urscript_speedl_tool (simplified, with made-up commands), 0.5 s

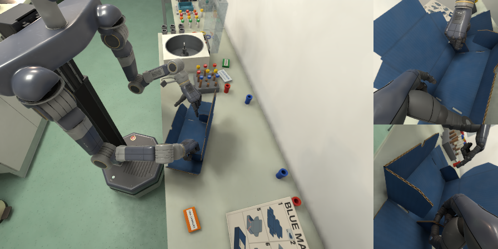R 26 797 370, 42 90 -15, 33 0 94, 0, tips 17 36 106, 20 50 106, 7 45 63, -10 43 56, -22 42 51. L 24 748 613, 11 98 -14, -61 18 77, 84, tips 66 28 105, 21 -98 125, 6 -44 74, -10 -40 66, -21 -39 60. Base. Camera 838, 0 82 57, 100 0 0

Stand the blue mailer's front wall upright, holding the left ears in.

right: speedl(in_tool([0.000, 0.000, 0.000, 0.00, 0.00, 0.00]), a=5)
right: rq_move(255)
right: set_thumb([0.000, 0.000, 0.000])
right: set_index([0.000, 0.000, 0.000])
right: set_middle([0.000, 0.000, 0.000])
right: set_ring([0.000, 0.000, 0.000])
right: set_little([0.000, 0.000, 0.000])
left: speedl(in_tool([0.002, 0.001, -0.002, 0.00, 0.00, 0.00]), a=5)
left: rq_move(41)
left: set_thumb([0.022, -0.004, -0.013])
left: set_index([0.000, 0.000, 0.000])
left: set_middle([0.000, 0.000, 0.000])
left: set_ring([0.000, 0.000, 0.000])
left: set_little([0.000, 0.000, 0.000])
set_base([0.000, 0.000, 0.000])
